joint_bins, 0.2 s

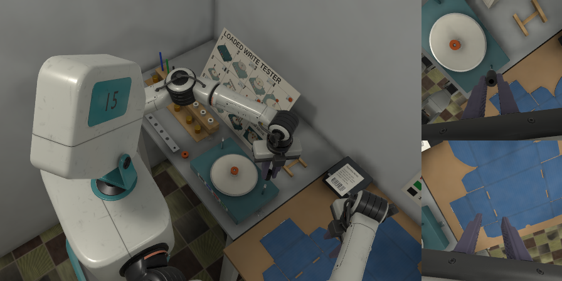R joints 123 53 -118 87 -71 90 -125, 497 -349 1040, 1 1 -100, -43 -90 -1, 40. L joints 100 -6 -92 58 -80 93 -51, 500 -73 1007, 1 0 -100, 90 -44 1, 20. Torso joints 368. Base. Camera 41 -422 1997, 31 46 -83, 85 -53 2

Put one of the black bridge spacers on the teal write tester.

128 128 128 128 128 128 128 79 125 128 126 130 126 125 130 30 128 128 128 128
